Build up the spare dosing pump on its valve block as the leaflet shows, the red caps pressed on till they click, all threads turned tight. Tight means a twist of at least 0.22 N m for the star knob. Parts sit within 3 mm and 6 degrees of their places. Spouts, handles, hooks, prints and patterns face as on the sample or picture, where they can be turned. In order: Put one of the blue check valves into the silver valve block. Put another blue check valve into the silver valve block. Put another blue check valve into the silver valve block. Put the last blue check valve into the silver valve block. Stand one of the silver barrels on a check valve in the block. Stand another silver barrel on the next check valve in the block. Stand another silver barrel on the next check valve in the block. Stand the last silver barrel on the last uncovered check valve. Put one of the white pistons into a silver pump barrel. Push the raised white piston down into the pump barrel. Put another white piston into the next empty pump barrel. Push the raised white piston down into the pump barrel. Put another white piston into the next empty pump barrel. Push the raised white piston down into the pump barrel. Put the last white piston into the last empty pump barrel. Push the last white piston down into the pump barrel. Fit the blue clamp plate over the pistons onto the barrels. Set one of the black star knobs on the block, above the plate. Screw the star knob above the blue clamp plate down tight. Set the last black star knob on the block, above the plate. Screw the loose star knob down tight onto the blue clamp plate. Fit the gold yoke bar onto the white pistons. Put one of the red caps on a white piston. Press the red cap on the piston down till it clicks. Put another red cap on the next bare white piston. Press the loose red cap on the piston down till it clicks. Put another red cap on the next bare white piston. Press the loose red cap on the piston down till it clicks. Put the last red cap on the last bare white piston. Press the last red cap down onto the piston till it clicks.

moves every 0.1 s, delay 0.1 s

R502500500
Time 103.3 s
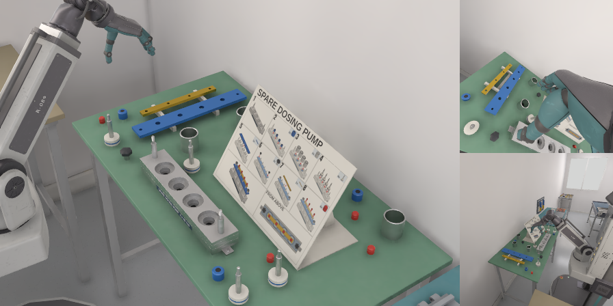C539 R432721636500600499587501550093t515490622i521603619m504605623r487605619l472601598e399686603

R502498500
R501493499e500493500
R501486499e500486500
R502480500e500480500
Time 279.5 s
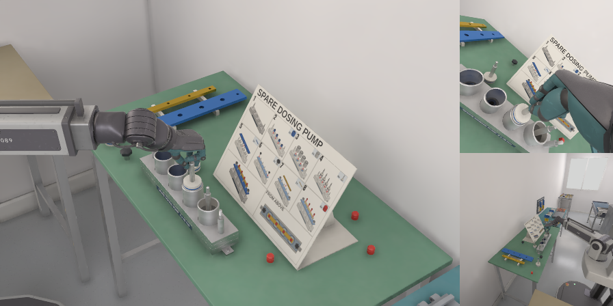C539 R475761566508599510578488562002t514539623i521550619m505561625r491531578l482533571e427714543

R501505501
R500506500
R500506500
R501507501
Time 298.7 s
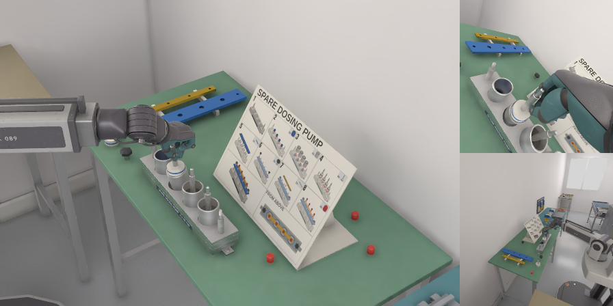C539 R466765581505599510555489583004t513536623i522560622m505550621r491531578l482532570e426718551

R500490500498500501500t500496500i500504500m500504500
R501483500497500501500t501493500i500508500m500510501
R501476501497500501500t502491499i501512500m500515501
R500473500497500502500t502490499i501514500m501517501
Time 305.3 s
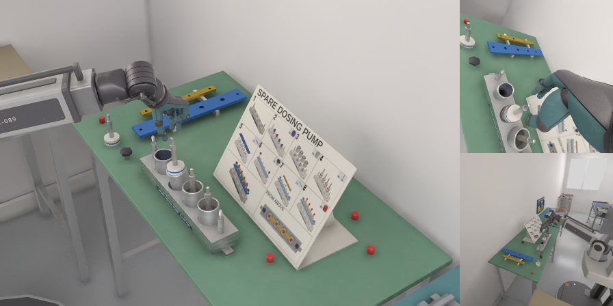C539 R462751585507599488539508592037t515521622i524572623m506574623r491531578l482532570e427702561

R502516498t500504500i500495500m500496500
R502516498t500504500m500496500
R502516498t500504500m500496500
R502514499t500502499i500498499m500499500r500500499
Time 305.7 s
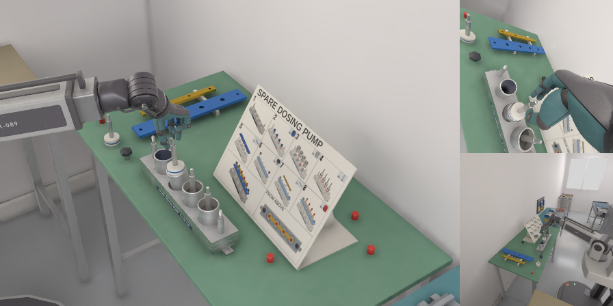C539 R463757584507599488539508592029t515525622i524568623m506570623r491531578l482532570e427706561

R502511499t501509498i500495499m500496499r500500497l501500499
R501506499t500501500i500501500m500499500r500500499l500501501
Rt500506499i500498500m500497500r500500499l501500500
Rt501511497i499495499m500494499r500499496l501500497
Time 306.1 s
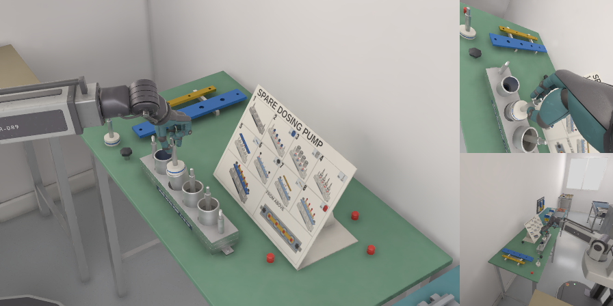C539 R463761584507599488539508592021t516530621i524565623m506567622r491531577l482532570e427710560

Rt499498501i500501500m500500501r500500501l500500501
Rt500502502i498496500m498496501r500500501
Rt500504502i498496500m498496501
Ri499496499m498496500
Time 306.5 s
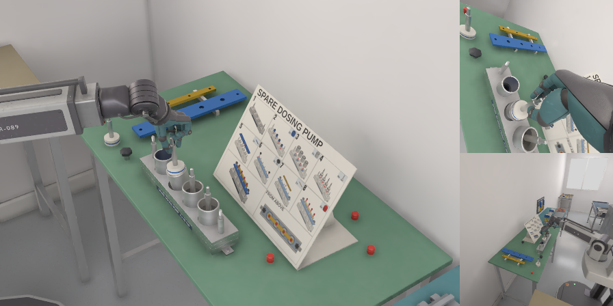C539 R463761584507599488539508592012t516535622i522561623m505562623r492531578l482532570e427710560

Ri499492498m499495499
Rt501508499i499491498m500494499
Rt501512497
Rt501516495m500494498
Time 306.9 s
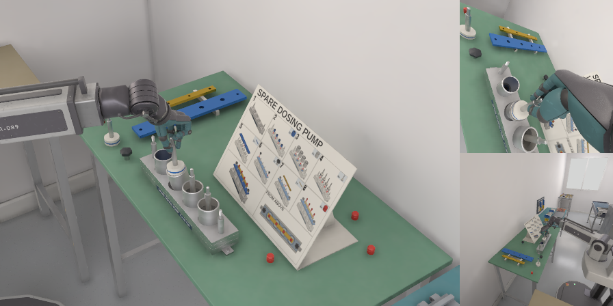C539 R463761584507599488539508592006t516537623i521558622m504557623r492531578l482532570e427710560

R501501500m500493497
Rt500515495m501492496
Rm501492496
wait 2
R502500500501500501500
R502500499
R502500498502500501500
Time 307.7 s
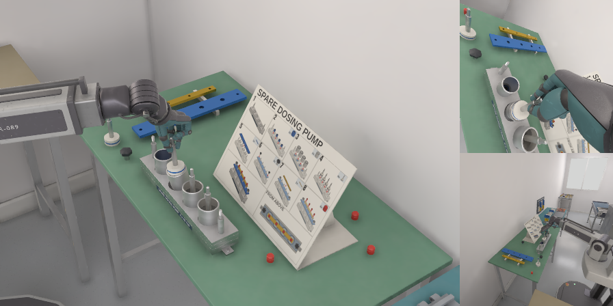C539 R463761584507599489539508592005t516537624i521558622m504555622r492531578l482532570e428710560

R502499498502500501500
R502498499502500501500
R502498499502500501500
R502498499502500501500
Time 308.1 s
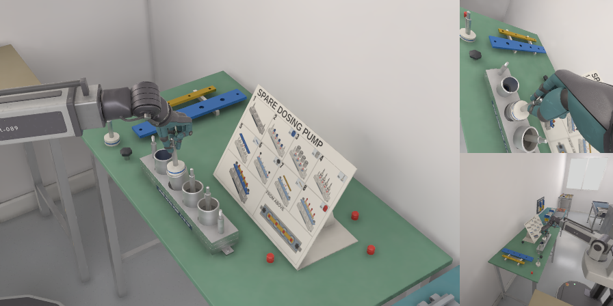C539 R464760583505600492539506592005t515537624i521558622m504555622r492531578l482532570e429710558

R502497499502499502500
R502496499503499502500
R502496498
R501496498502501501500
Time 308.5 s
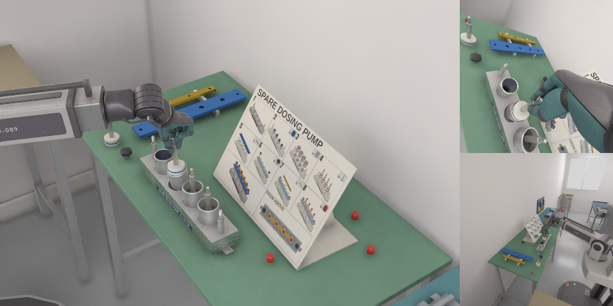C539 R464759582503600495538504592005t515537624i521558622m504555622r492531578l482532570e431710556

R501496499502500501500
R502495499502500501500
R502494499502500501500
R501494498502500501500
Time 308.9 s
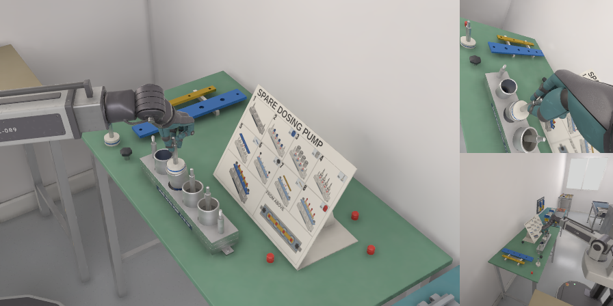C539 R464758582501600498538502592005t515537624i521558622m504555622r492531578l482532570e432709555

R501495498502500501500
R501497499502500501500
R501498500
hold
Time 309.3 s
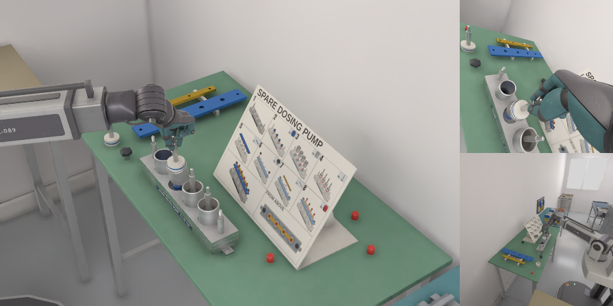C539 R465757581500600500538500592005t515537624i521558622m504555622r492531578l482532570e433708553

hold
hold
hold
R501498500500502500500
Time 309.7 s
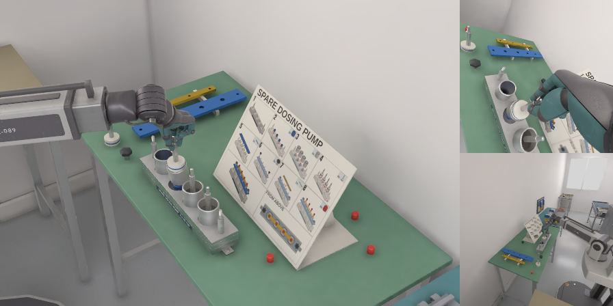C539 R465757581500600500538500592005t515537624i521558622m504555622r492531578l482532570e433708553

R501498501500505500500
R502499502499508501500
R502499502499509501500
R502499501500509501500
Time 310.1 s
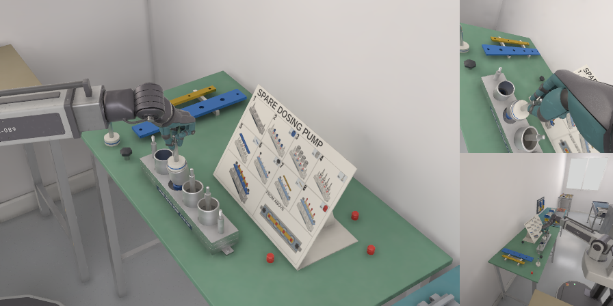C539 R465757582499600499547501588005t515537624i521558622m504555622r492531578l482532570e431708555

R501500501500508500500
R501502501500506500500
R501502501
R501501501500501500500
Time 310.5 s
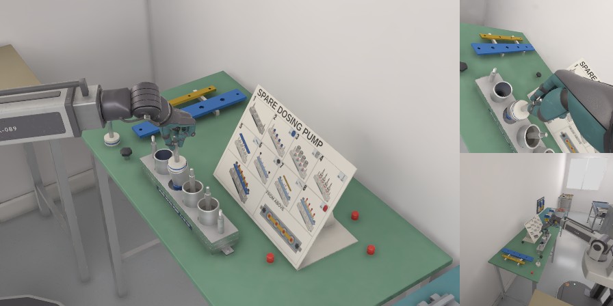C539 R465757582498600499555501584005t515537624i521558622m504555622r492531578l482532570e429708556

hold
R501500500
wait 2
R501502500
R501503499
R500505499t499504497m501495498
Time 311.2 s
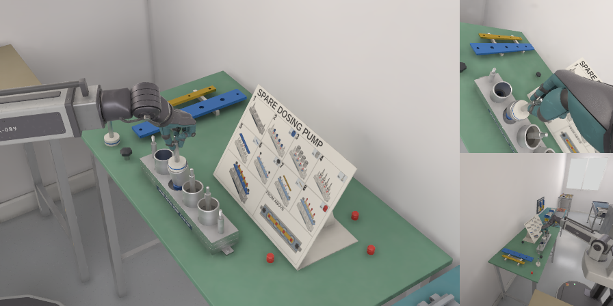C539 R465757582499600499555501583005t515537624i521558622m504555622r492531578l482532570e429709556

R500506500t499506496m501493497
R501508500t498507496
R501510500t499513494m500493497
R501511500t500519494
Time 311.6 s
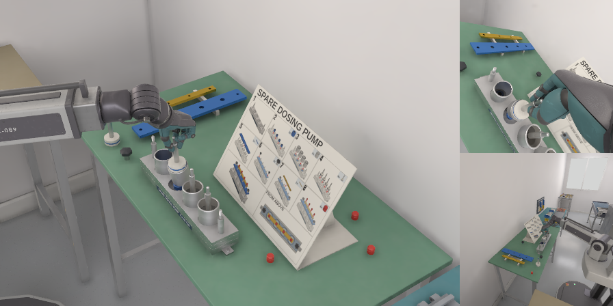C539 R465759582499600500555501583005t514534622i521556621m504552621r492531578l482532570e429710556

R501511500t500518494
R501512500499500501500
R501512500
hold
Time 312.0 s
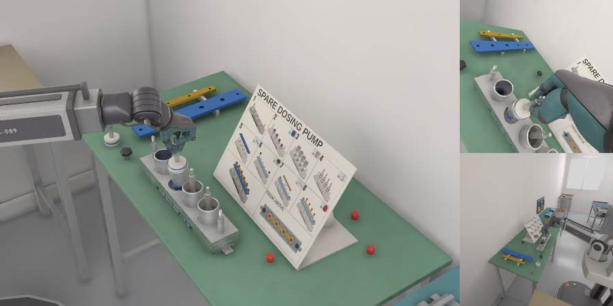C539 R466761582498600499556502583002t512538622i521559622m504551620r492531578l482532570e429712556

R500507499
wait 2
R501504499
R500502499
R500500499
